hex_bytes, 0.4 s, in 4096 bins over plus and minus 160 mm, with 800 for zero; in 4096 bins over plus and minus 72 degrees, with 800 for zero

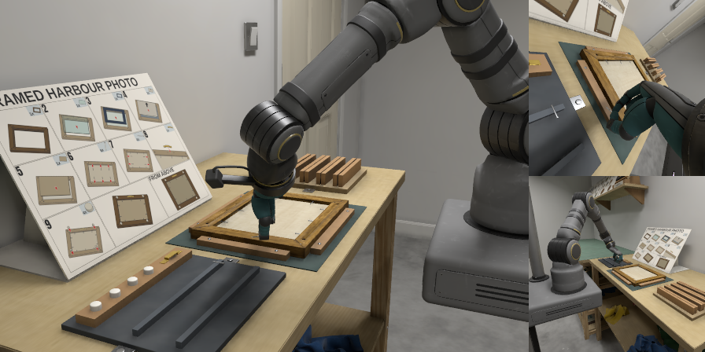R -2 312 751, -1 100 0, 3 0 100, 0, tips 15 33 91, 16 44 92, 5 37 55. Base. Camera 352, 0 27 96, 100 0 0

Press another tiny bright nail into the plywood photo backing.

7F596B8088037FE637FFF800800800800800800800800800800800800
